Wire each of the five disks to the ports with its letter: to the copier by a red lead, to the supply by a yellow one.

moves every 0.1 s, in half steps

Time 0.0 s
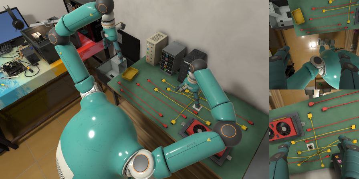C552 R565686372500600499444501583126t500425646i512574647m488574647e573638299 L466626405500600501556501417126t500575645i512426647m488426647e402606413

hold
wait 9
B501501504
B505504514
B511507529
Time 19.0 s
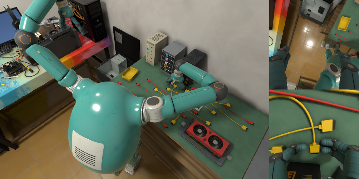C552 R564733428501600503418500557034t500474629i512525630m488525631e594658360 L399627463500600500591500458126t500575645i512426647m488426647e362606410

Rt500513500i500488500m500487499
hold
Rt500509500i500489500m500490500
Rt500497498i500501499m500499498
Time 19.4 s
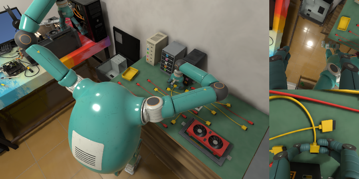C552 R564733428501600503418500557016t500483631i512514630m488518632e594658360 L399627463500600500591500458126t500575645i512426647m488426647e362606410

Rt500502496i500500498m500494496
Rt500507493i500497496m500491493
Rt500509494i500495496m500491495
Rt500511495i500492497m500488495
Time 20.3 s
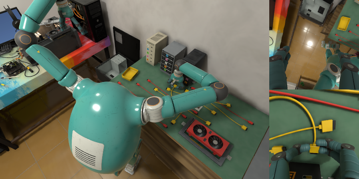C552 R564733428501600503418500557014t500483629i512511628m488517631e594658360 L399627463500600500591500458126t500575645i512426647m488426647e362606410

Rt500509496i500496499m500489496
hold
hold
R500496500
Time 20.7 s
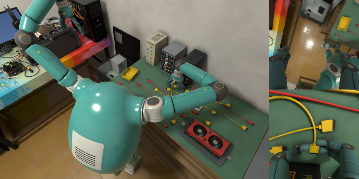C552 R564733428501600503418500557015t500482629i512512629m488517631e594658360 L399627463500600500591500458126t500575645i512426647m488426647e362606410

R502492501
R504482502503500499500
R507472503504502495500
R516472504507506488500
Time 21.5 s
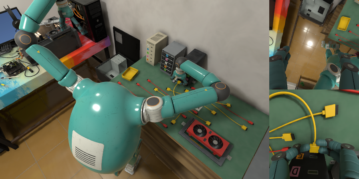C552 R571726432513599510421504562015t500482629i512512629m488517631e594655358 L399627463500600500591500458126t500575645i512426647m488426647e362606410

R505500504501500498500
hold
hold
R503500503501502503500
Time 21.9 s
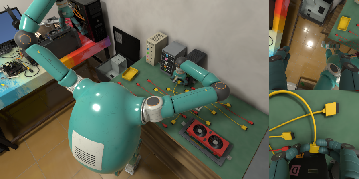C552 R571726432513599511421504562015t500482629i512512629m488517631e594655359 L399627463500600500591500458126t500575645i512426647m488426647e362606410

R506500507500502504500
R506500507
R506500507
R507500505
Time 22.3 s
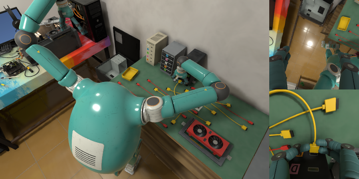C552 R573726434511599511422502562015t500482629i512512629m488517631e594656359 L399627463500600500591500458126t500575645i512426647m488426647e362606410

R507500505
R508500508
R508500508
R508500508t500511494i500494497m500488495
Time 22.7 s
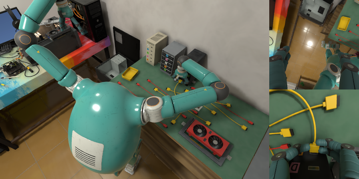C552 R574726434511599510422502562015t500482629i512512629m488517631e594656359 L399627463500600501591500458126t500575645i512426647m488426647e362606410

Rt500512493i500493497m500487494
Rt500513492i500492496m500486493
Rm500486494
R505500504
R496498498501498503500
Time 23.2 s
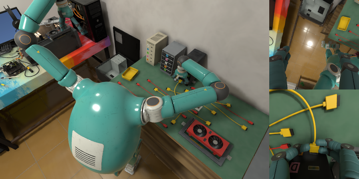C552 R574726434511599511422502562014t500482629i512511629m488517631e594656360 L399627463500600500591500458126t500575645i512426647m488426647e362606410

R490498492502496505500
R488500488502494505500
R488500488502494505500t500510495i500495498m500489495
Ri500496498
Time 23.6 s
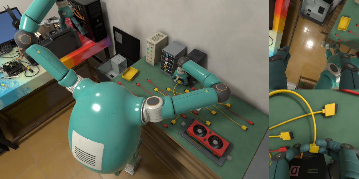C552 R571726432507599513419498559014t500482630i512511629m488517631e594655357 L399627463500600500591500458126t500575645i512426647m488426647e362606410

R498500499
hold
hold
R504500502498504495500
R508500506498508488500e496496520
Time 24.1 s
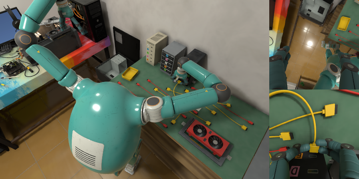C552 R571726432508599512420500560014t500482630i512511629m488517631e594655357 L399627463500600500591500458126t500575645i512426647m488426647e362606410

R507500509499506491500e497496518
R506500507e497500512
R507502505e498500504
R508500508
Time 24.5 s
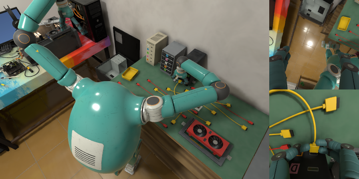C552 R573726434513599511422503562014t500482630i512511629m488517631e593655359 L399627463500600500591500458126t500575645i512426647m488426647e362606410

R508498508
R508498508i500495498
R508500508t500512493i500494497m500487494
Rt500513493i500493497m500486494
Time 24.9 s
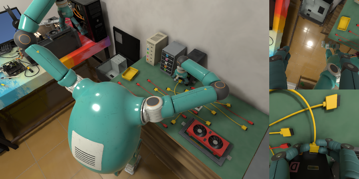C552 R574726434512599511421503562015t500482630i512511629m488517631e593655360 L399626463500600501591500458126t500575645i512426647m488426647e362606410

Rt500514492i500492496m500486493
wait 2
R509500510
R514500514
R516500518
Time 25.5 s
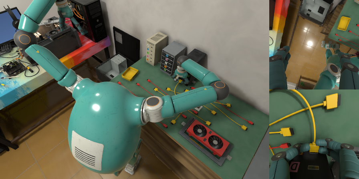C552 R574726435512599511421503562014t500482630i512511629m488517631e593655360 L399626463500600501591500458126t500575645i512426647m488426647e362606410

R518500520
R516500518
R518500520
R518500520
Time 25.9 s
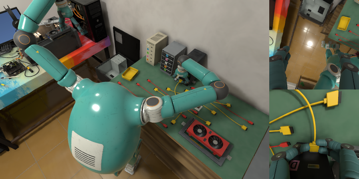C552 R575726436513599511421503562015t500482630i512511629m488517631e593655361 L398626462500600501591500458126t500575645i512426647m488426647e362606410

hold
R511500511
R504500506
R500500500
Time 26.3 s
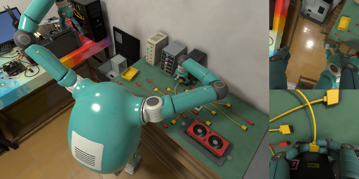C552 R575726436513599511421503562015t500482630i512511629m488516631e593655360 L399626463500600501591500458126t500575645i512426647m488426647e362606410

R495500496
hold
R496500498
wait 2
Rt500512493i500494497m500488494
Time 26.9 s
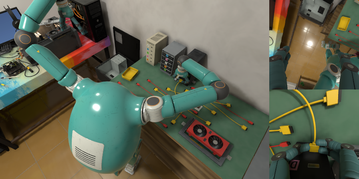C552 R575726436513599512422503562015t500482630i512511629m488517631e593655360 L399627463500600500591500458126t500575645i512426647m488426647e362606410

Rt500504497i500502500m500496497
Rt500495500i500510501m500505499
Rt500492500i500513502m500508500
Rt500491500i500512501m500509499
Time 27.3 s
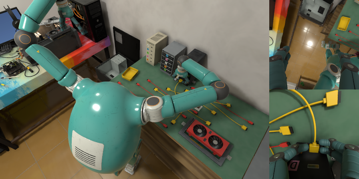C552 R574726435513599511422503562027t500477630i512521630m488522631e593655360 L399627463500600500591500458126t500575645i512426647m488426647e362606410

Rt500495500i500507501m500506500
Ri500503500m500502500
hold
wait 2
R494490493
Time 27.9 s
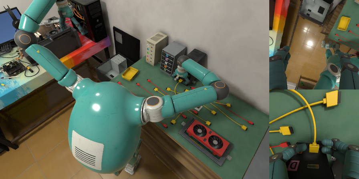C552 R574726435513599511422503562035t500473630i512525630m488525631e593655360 L399627463500600500591500458126t500575645i512426647m488426647e362606410

R484474482
R472460473500488500500
R464454467500466500500
R461464469499448502500
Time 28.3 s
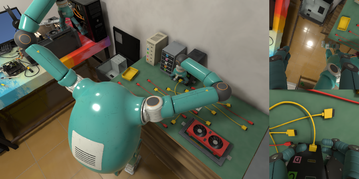C552 R569718430511599513415503552035t500473630i512525630m488525631e594652355 L399627463500600500591500458126t500575645i512426647m488426647e362606410

R468484473497436501500
R474496480497430501500
R476500484497430503500e500494485
R478500486497430501500e499490487
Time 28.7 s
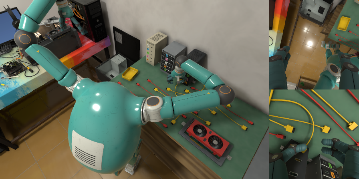C552 R562716425502599515400502504035t500473630i512525630m488525631e594651350 L399626463500600500591500458126t500575645i512426647m488426647e362606410

R479500489497428501500
R480502490497428501500
R482500490497428501500
R482502490498428499500
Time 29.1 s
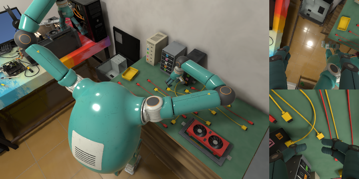C552 R557716423494599512413500451035t500473630i512525630m488525631e594650349 L399627463500600500591500458126t500575645i512426647m488426647e362606410

R482506492498428499500
R483516493498436499500
R489530495498450499500
R493540497498466499500
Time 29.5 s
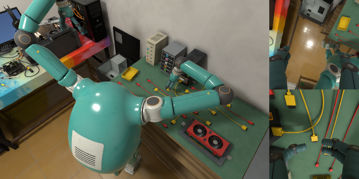C552 R554719421490599507445500416035t500473630i512525630m488525631e594653351 L399627463500600500591500458126t500575645i512426647m488426647e362606410

R496540498
R498528499
R500512500
hold
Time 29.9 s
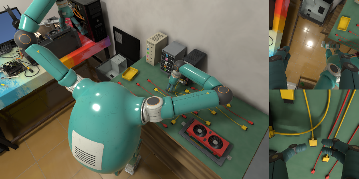C552 R553725421489599505451499413035t500473630i512525630m488525631e594655353 L399627463500600500591500458126t500575645i512426647m488426647e362606410

hold
R500514504
R500528506e501506509
R500532504e501506509
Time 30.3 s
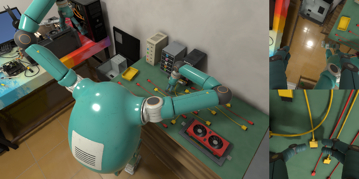C552 R553729421489599505450499413035t500473630i512525630m488525631e594656354 L399627463500600500591500458126t500575645i512426647m488426647e362606410

R501526503502500501500e501508503
R500522500e499504502
R500516500e501506503
Ri500500501
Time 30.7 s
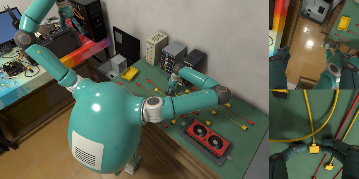C552 R553733422489599506450500413035t500473629i512525629m488525631e595657354 L399627463500600500591500458126t500575645i512426647m488426647e362606410

Rt500510500i500493502m500491500
Rt500513500i500489502m500488500
Rm500488500
Rt500502500i500490501m500500499
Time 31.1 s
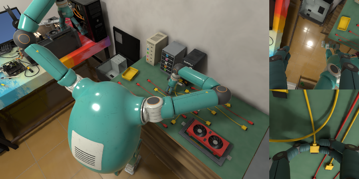C552 R553733422489599506450500413018t500482630i512517630m488518632e595657355 L399627463500600500591500458126t500575645i512426647m488426647e362605410

R500506500t500499498i500502500m500496497
Rt500503495i500501498m500491494
Rt500508494i500500498m500487494
Rt500508495m500489495
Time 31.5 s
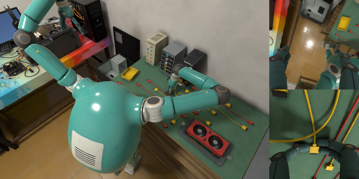C552 R553733422489599506450500413017t500482628i512514627m488518630e595657355 L399627463500600500591500458126t500575645i512426647m488426647e362605410

Rt500511495i500496500m500487495
Ri500496500
Rm500486495
Ri500497500m500485494
hold
R500500500
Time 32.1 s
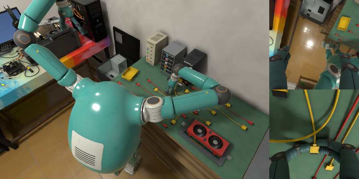C552 R553733422489599506450500413015t500482628i512512628m488517631e595657354 L399627463500600500591500458126t500575645i512426647m488426647e362605410

R500494500
R500482500
R500468500t500510496i500499500m500487494
R500448500502504501500t500507497i500500501m500488495
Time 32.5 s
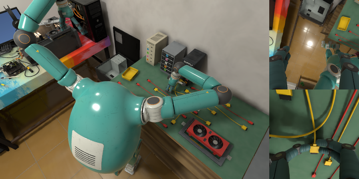C552 R553728422489599506450500413015t500483629i512512629m488517631e595656354 L399627463500600500591500458126t500575645i512426647m488426647e362605410

R502426501500514500500
R508430501500532500500
R512456503499552502500i500500499m500488494
R514478504501562503500
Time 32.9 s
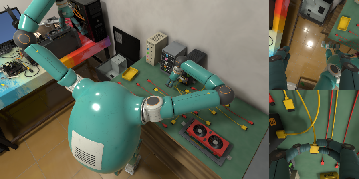C552 R555716422491599510427500432015t500482629i512513629m488517631e594652350 L399627463500600500591500458126t500575645i512426647m488426647e362605410

R516490504502566501500
R514496504500566500500i500498499m500489495e498490495
R514498504500566500500
R513496505500566500500
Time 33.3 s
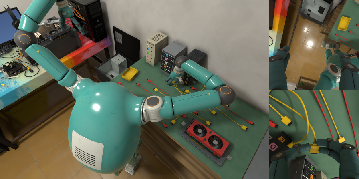C552 R558715423496599513405500470015t500482629i512512628m488517631e594650349 L399627463500600500591500458126t500575645i512426647m488426647e362606410

R515496506500568500500
R516498504500568500500
R514498504502566501500
R515498506503566499500
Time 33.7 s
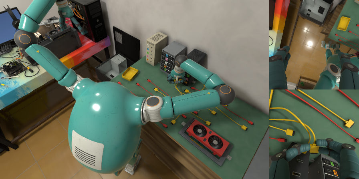C552 R562714424504599514404501526015t500482629i512512628m488517631e594650350 L399627463500600500591500458126t500575645i512426647m488426647e362606410

R516498509500566500500
R522502516500558500500e498500521
R531512524500544500500e497500523
R531514528500528500500
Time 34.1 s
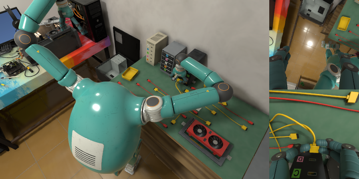C552 R568716428510599511421501561015t500482629i512512628m488517631e593650354 L399627463500600500591500458126t500575645i512426647m488426647e362606410

R526508526
R517504516
R508502508
hold
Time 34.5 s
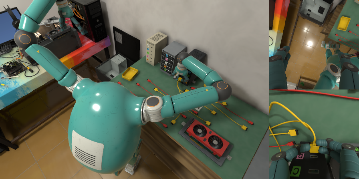C552 R571716432510599511423501563015t500482629i512512628m488517631e593651357 L399627463500600500591500458126t500575645i512426647m488426647e362606410

hold
hold
R503500503497500501500m500488494
R508500508497498503500
R509498510
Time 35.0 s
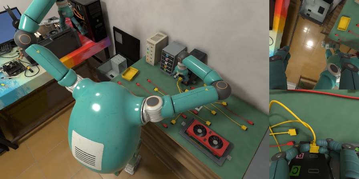C552 R572716432509599509422501563015t500482629i512512628m488517631e593652357 L399627463500600500591500458126t500575645i512426647m488426647e362606410

R508500508499500502500
R506500507
R506500507
R508500508
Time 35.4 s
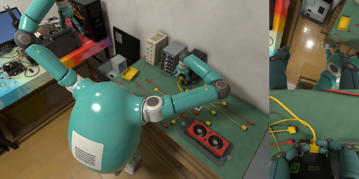C552 R573716434508599509422501563015t500482629i512512628m488517631e593652358 L399627463500600500591500458126t500575645i512426647m488426647e362606410

R508500508i500498499
Rt500508496i500497498m500487493
R507500505t500510495i500496498m500486492
Ri500495498m500485492
